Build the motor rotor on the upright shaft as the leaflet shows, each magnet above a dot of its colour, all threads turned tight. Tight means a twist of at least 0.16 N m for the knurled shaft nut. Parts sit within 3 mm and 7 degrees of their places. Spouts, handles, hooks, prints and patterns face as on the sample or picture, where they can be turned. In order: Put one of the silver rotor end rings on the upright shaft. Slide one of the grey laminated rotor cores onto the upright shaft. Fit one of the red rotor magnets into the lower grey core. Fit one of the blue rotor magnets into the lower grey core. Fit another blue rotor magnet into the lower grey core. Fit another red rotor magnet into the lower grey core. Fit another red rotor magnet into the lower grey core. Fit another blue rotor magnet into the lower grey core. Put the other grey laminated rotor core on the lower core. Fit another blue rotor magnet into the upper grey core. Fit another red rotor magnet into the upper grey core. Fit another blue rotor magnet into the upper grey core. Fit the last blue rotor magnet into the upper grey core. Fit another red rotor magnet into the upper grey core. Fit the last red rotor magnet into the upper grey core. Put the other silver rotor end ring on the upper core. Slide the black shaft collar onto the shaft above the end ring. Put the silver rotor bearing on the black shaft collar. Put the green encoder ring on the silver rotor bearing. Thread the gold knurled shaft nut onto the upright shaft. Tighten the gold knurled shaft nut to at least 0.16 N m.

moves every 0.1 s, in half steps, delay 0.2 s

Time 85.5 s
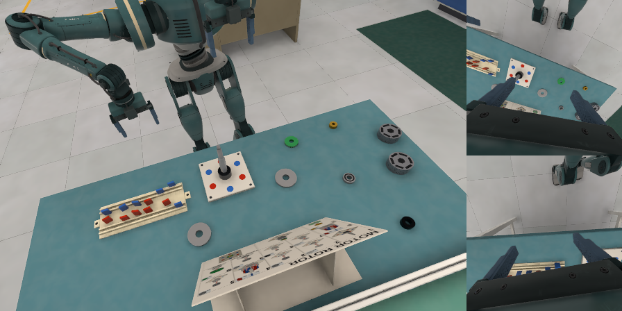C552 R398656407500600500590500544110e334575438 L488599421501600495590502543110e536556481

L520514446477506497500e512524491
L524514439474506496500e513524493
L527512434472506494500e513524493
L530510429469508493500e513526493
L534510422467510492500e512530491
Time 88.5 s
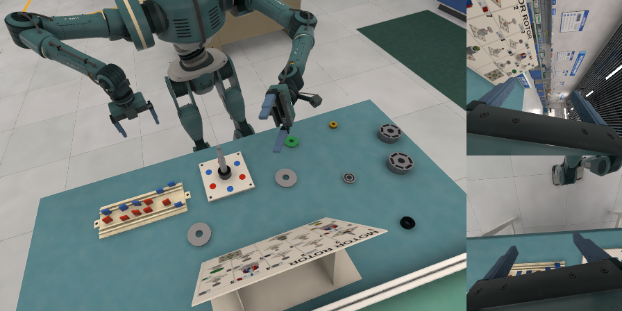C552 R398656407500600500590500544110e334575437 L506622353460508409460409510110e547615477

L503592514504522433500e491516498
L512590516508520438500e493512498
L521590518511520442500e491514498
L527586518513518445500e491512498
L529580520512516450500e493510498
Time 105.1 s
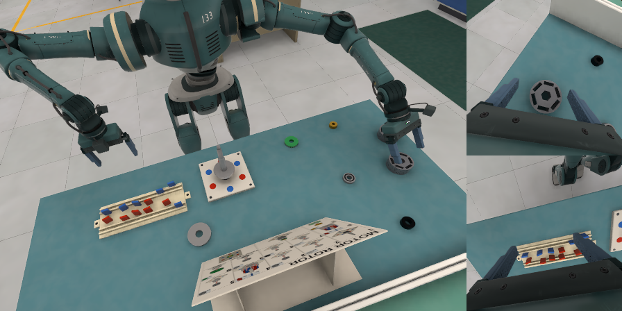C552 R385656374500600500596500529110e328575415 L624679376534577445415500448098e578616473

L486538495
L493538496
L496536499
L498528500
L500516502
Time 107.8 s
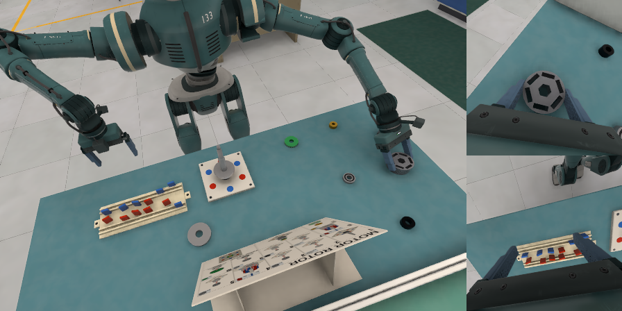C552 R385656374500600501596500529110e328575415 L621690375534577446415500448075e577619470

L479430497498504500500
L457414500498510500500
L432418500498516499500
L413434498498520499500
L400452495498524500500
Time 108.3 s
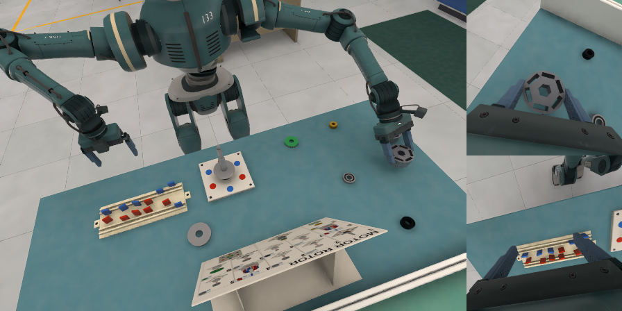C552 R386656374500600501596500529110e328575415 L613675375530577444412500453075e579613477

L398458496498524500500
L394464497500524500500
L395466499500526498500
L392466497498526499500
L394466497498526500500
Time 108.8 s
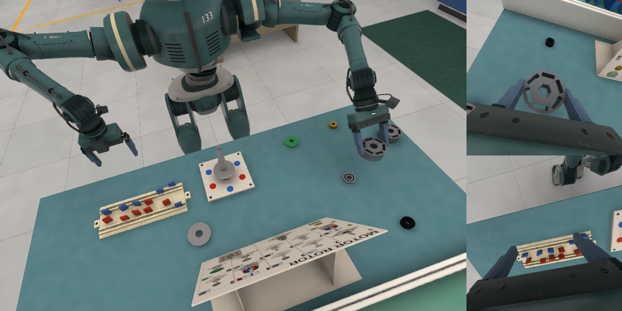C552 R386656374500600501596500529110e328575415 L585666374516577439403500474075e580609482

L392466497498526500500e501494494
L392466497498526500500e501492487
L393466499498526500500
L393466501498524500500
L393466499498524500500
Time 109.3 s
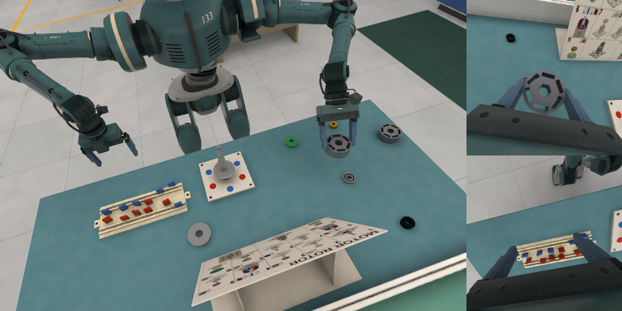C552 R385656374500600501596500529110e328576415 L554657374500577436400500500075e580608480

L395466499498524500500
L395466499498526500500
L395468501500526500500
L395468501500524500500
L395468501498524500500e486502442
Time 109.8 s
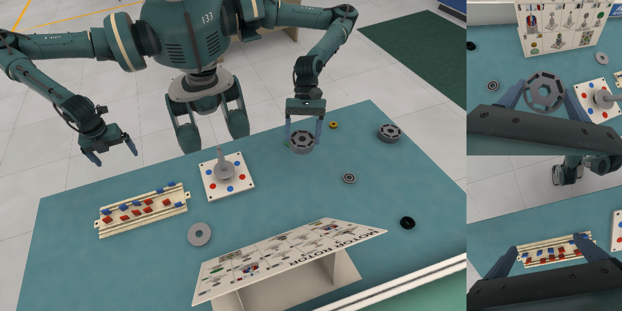C552 R386656374500600501596500529110e328575415 L528650374486577438402500521075e579611470

L396468503498524500500e483500438
L396468503498524500500e478502433
L398468502500526500500e475502432
L398468502499526502500e466496428
L398472502499524502500
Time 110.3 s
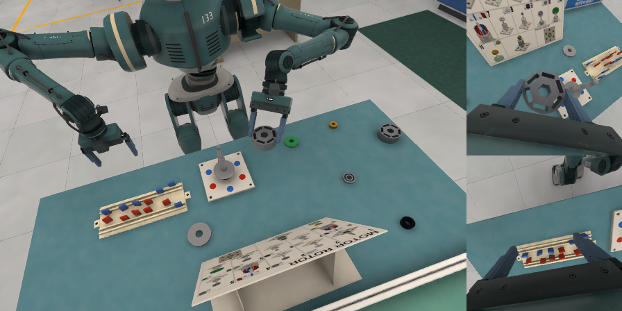C552 R385656373500600501596500529110e328575415 L500642374472577443410500543075e573612451

L400474502498524500500
L406484502498522500500
L417498504500520500500
L447512503500512500500
L478518501499506502500
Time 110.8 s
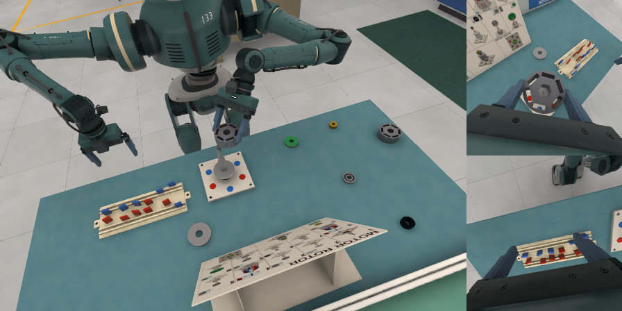C552 R385656374500600501596500529110e328575415 L473639374461577450421500561075e562612433

L496514501
hold
hold
hold
L497502503
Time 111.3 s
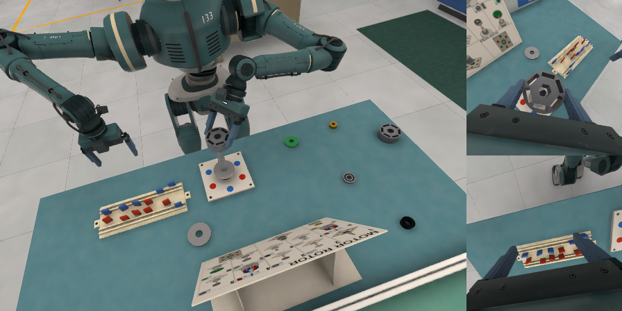C552 R385656373500600501596500529110e328575415 L470642374459577451423499564075e560614432

L493510504498500500500
L493516504
L499518502
L500520502
L500520502498500500500
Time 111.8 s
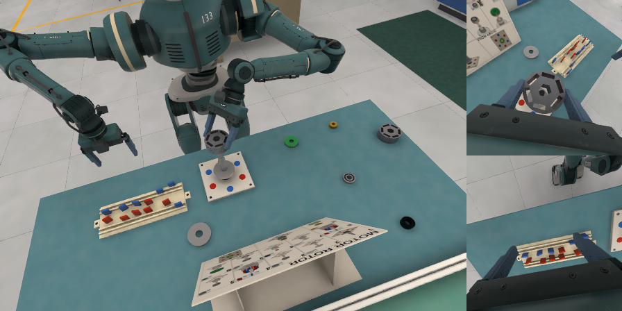C552 R385656374500600501596500529110e328575415 L469646374459576450423500564075e559617432

L500520502e499506504
L500522502e501508506
L500530500e499514506
L500536502e498516507
L500540502
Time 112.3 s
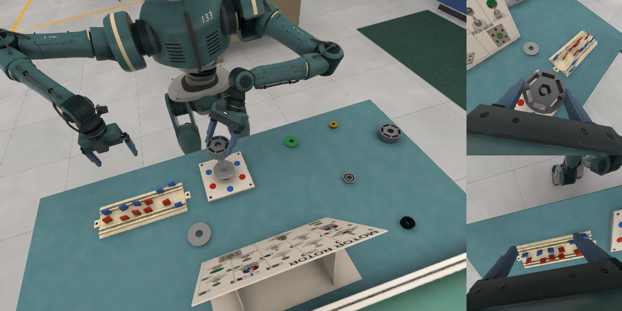C552 R385656374500600501596500529110e328575415 L469654374459576450423500563075e559621434

L502540501
L502540501
L500538502
L500540502
L500538502
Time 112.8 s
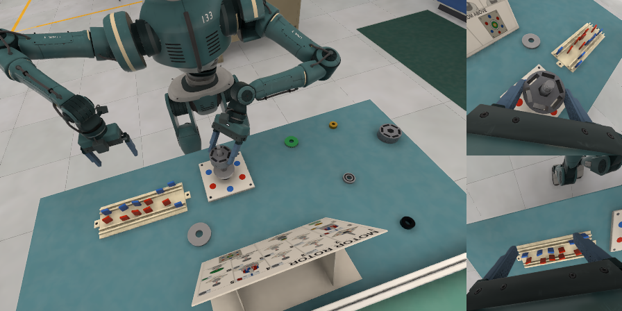C552 R385656374500600501596500529110e328575415 L469666374459576450423500564075e559627436

L500534502
L500528502
L500520502
L500512502
hold
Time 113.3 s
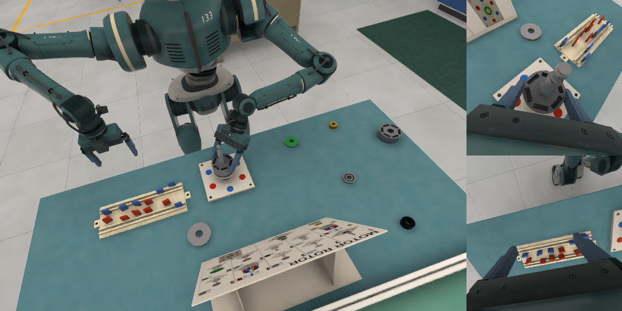C552 R385656374500600501596500529110e328575415 L469676374459576450423500564075e558632438

hold
hold
L500498502
L500502500
L500506502
L500496502
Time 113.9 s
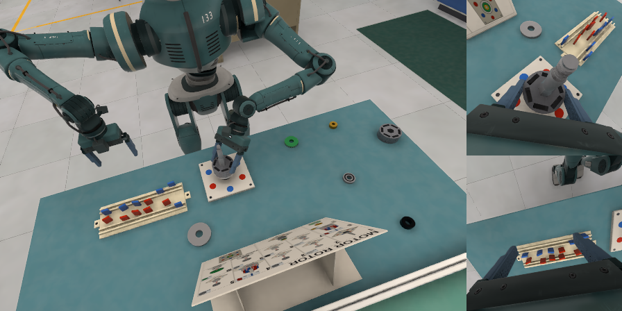C552 R385656374500600501596500529110e328575415 L469677374459576450423500564075e558632439

hold
hold
hold
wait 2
L500500500500500500515
hold
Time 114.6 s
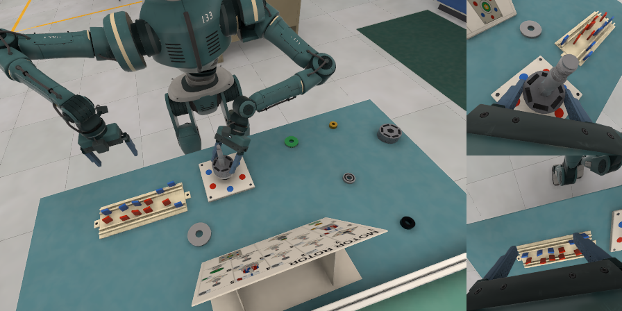C552 R385656374500600501596500529110e328575415 L469678375459576450423500564075e558632439

hold
hold
hold
hold
hold
hold
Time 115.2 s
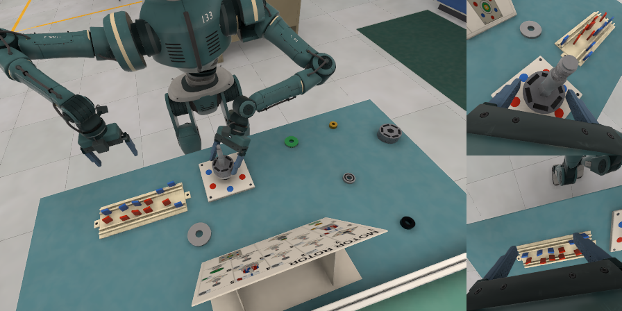C552 R385656374500600501596500529110e328575415 L469677375459576450423500564090e557632439

L500502500
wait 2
L500498502
L505488505
L517480510501500498500
L541484525507500494500
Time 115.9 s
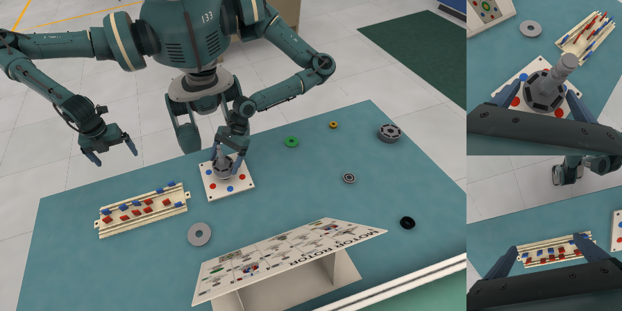C552 R385656374500600501596500529110e328575415 L469677375459576450423500564090e558632439

L565492538510500491500
L579502547512500489500
L583508552512500489500
L578510549512500491500e543464558
L570508543510500491500e536464553
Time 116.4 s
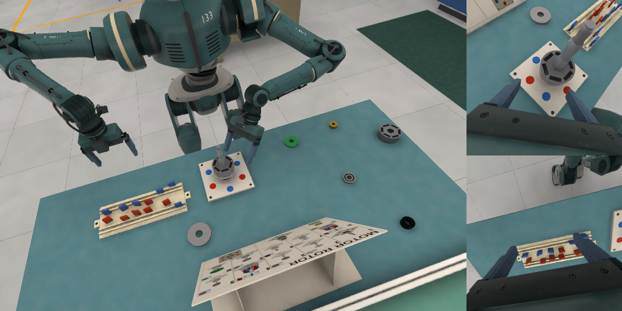C552 R385656374500600501596500529110e328575415 L486675385465583457423500564090e569625450

L553504530
L534502521503500497500
L517502510
hold
hold
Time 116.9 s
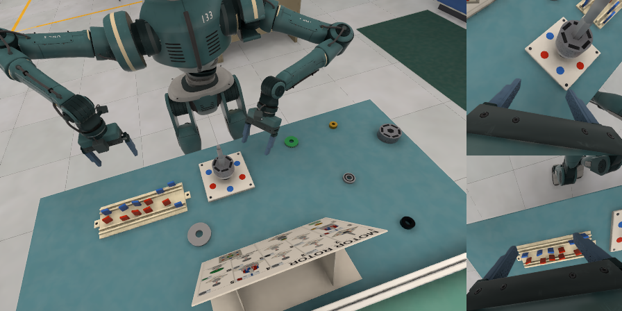C552 R385656374500600500596500529110e328575415 L499676393469587461423500564090e575619460

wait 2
R499500494498498499500
R498502482491494498500
R497502470485492496500e496504507
R494500458480488495500e493504512
R492500449474482496500e487512515
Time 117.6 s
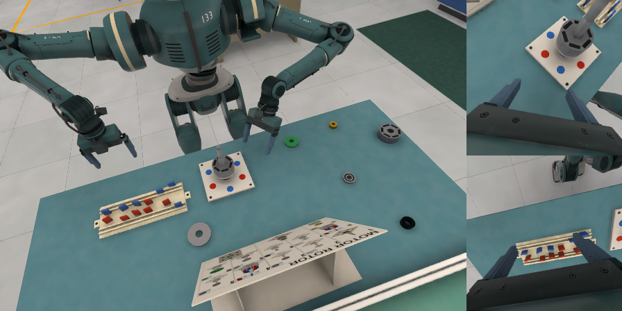C552 R385656370502600494595500532110e327576416 L499676393469587461423500564090e575619460

R491498438468476495500e487518515
R491494430464472496500e486518518
R492490424458468498500e486522518
R495486419453462501500
R499480420448456505500e486532518
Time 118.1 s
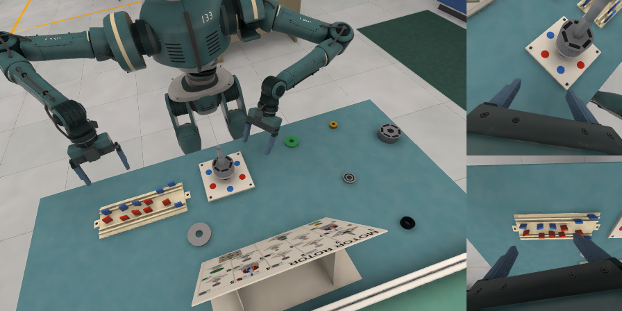C552 R383655353511593466585510552110e324581420 L499676393469587461423500564090e575619460

R504474423443452510500e486538518 L500500500
R513468425440448515500e490540511
R525464432437442519500e493542506
R537462442434438526500e493548504
R550458453429436530500e497546497
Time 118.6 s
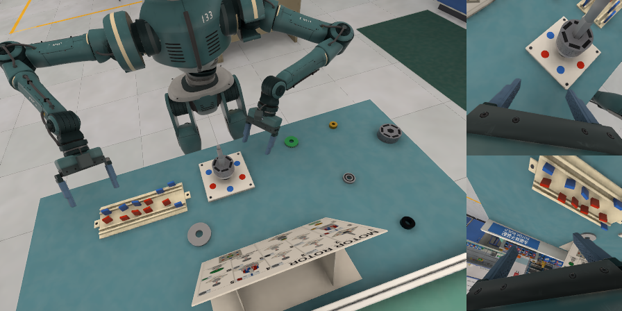C552 R385648332528567431550551570110e321591423 L499676393469587461423500564090e575619460

R560460467428436532500
R571462481426436534500
R580464491425436537500e511550477
R587470502425438537500
R594478514421434540500
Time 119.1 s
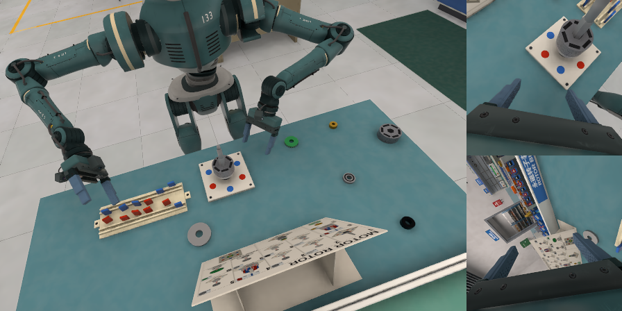C552 R402638324560529425493595531110e321604421 L499676393469587461423500564090e575619460

R589498526427436540500
R582510534429438540500
R576526541433440539500
R569542545438440540500
R560552543442440541500
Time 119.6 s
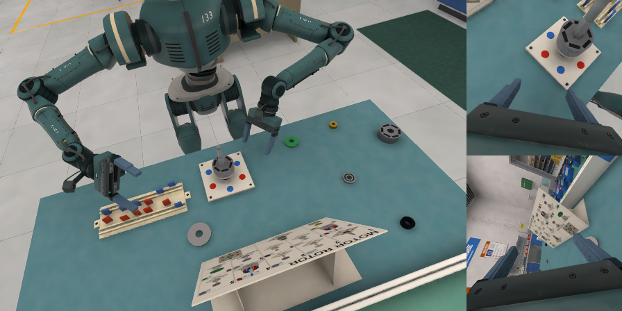C552 R427640333591516462464574444110e328615410 L499676393469587461423500563090e575619460

R547562542448442539500
R534568539452444540500
R521570534456446539500
R510568526460450539500
R500564518466454537500
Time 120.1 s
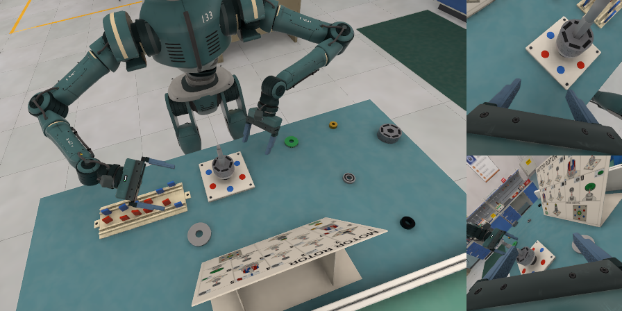C552 R437655343592539497484531406110e338620400 L499676393469587461423500564090e575619460

R493558514470458536500
R490552509475462533500
R486544503480468528500
R485536499483474525500
R485526499486478520500
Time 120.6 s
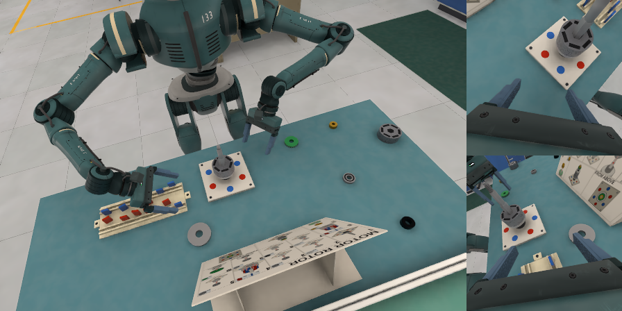C552 R435671346573567516517505402110e346620392 L499676393469587461423500564090e575619460

R489518498491484514500
R491512498494490510500
R496506499
hold
hold
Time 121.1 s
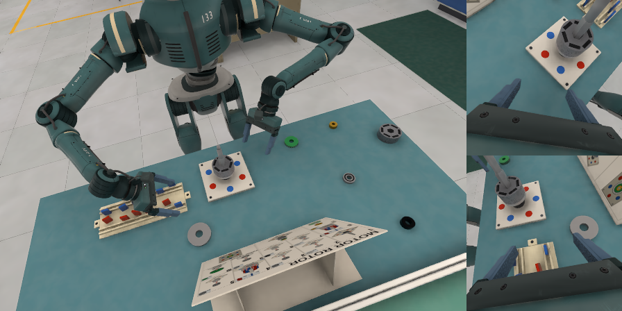C552 R432675346562576519530500405110e349620390 L499676393469587461423500564090e575619460

R485496496
R467492490
R442490483
R423490478500500502460
R410492477500502502460
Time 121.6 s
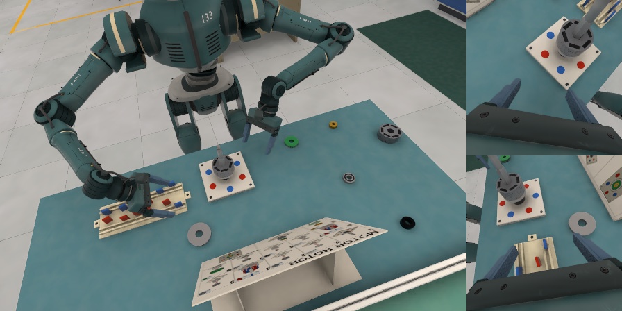C552 R426674344562576519530500405110e346619391 L499676393469587461423500564090e575619460

R406498478500502500460
R403504482502502500460
R404510484502502501460
R410516487500502502460
R421522488500502500466
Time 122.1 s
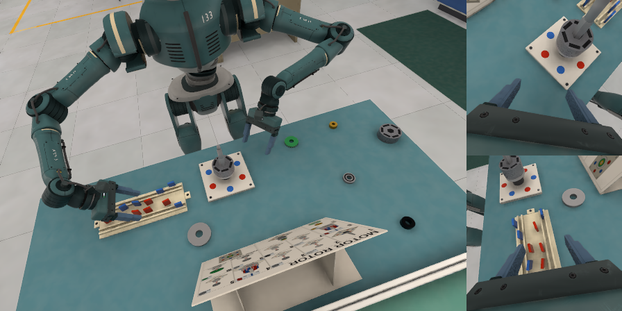C552 R400674338561577519528501404070e339616396 L499676393469587461423500564090e575619460

R447524492
R472524494
R491514498
R498506500
hold
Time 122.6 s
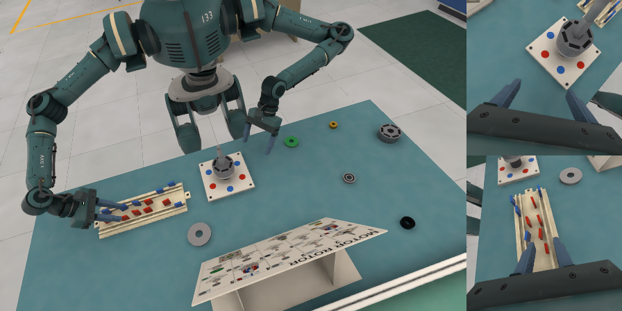C552 R387679336562576518527501404036e339617397 L499676393469587461423500563090e575619460

hold
R502510500500500500483
R502522500
R500526500
R500526498
R500522500
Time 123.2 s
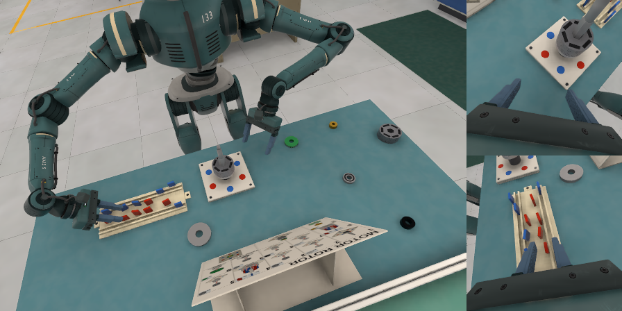C552 R387682337562576518527501404022e340619397 L499676393469587461423500564090e575619460

R500518500
R500510500
hold
hold
R500500498500500500481
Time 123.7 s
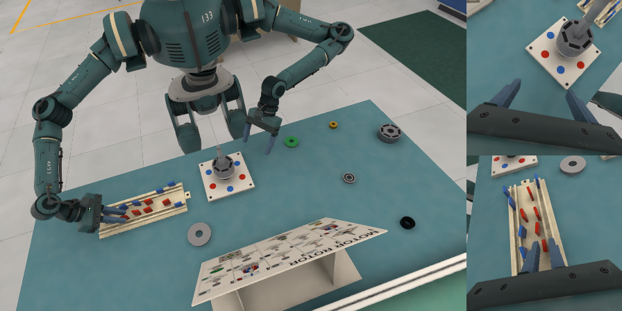C552 R387687337562576519527501404019e341621396 L499676393469587461423500564090e575619460

hold
R500500500
hold
hold
hold
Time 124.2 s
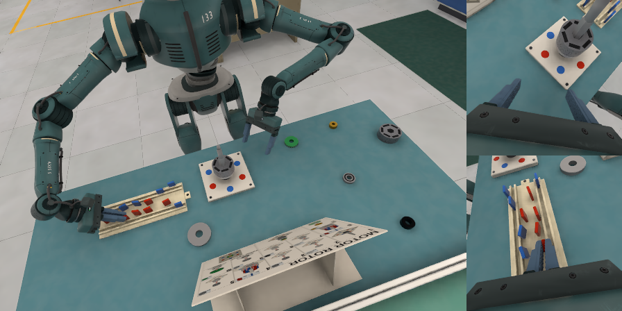C552 R387687337562576519527501404006e341621396 L499676393469587461423500564090e575619460

R500480500
R502458501
R512434507
R525422517
R546426530
R568440543
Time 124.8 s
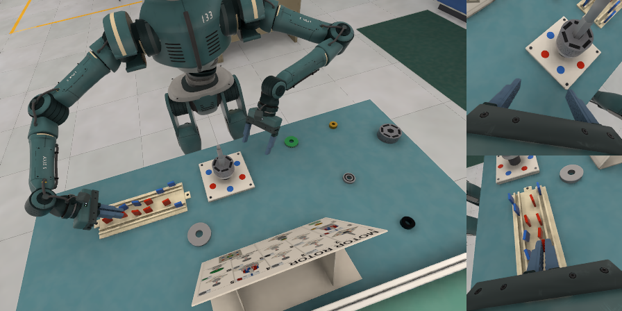C552 R389676337562577518527501404006e337616399 L499676393469587461423500564090e575619460

R583462552
R585480555
R588492557502498500500
R590494556
R590496558e511502487
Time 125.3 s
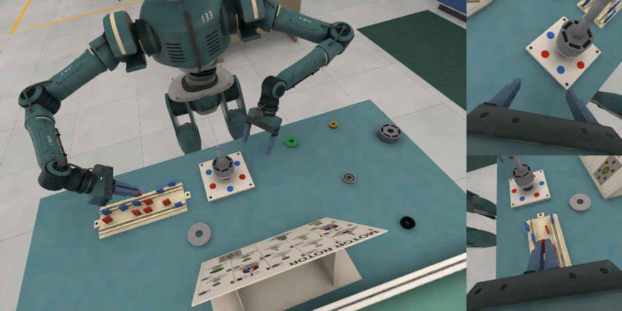C552 R409665350561577518527501404006e334613401 L499676393469587461423500564090e575619460

R590496556e516502482
R590496558
R590496558
R590496556
R587496555500498500500
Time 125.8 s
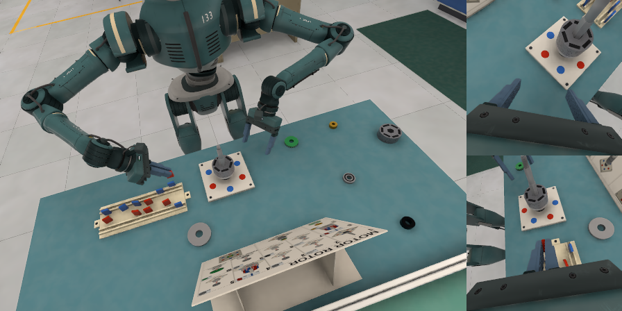C552 R434664366561577519528501404006e339615396 L499676393469587461423500564090e575619460

R585498551
R584500548
R578506541
R572510532e556516470
R557512521e548510476
